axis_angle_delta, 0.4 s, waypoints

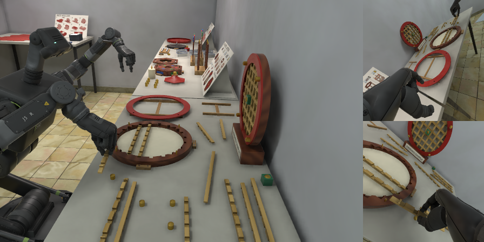R 501 -291 88, 5 -1 -100, 100 2 5, 2, tips 15 34 124, 16 56 126, 6 45 63, -10 42 56, -22 42 51. L 402 477 153, 13 -12 -98, -75 64 -17, 41, tips 15 -8 124, 15 -85 126, 6 -44 74, -10 -40 66, -21 -39 60. Base. Camera 745 -1026 547, -1 91 -42, 100 3 4

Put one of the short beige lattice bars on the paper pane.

right position: 0.3 16.4 -0.3; rotation: 0.43 0.00 -0.90 0.6; gripper: 0.0; thumb: 0.1 1.1 -0.4; index: 0.1 -1.1 -0.4; middle: 0.0 0.0 0.0; ring: 0.0 0.0 0.0; little: 0.1 0.0 0.0
left position: 0.0 0.0 0.0; rotation: -0.16 -0.96 -0.24 0.1; thumb: -0.1 0.0 0.0; index: -0.1 0.0 0.0; middle: 0.0 0.0 0.0; ring: -0.1 0.0 0.0; little: 0.0 0.0 -0.1
base: 0.0 0.0 0.0
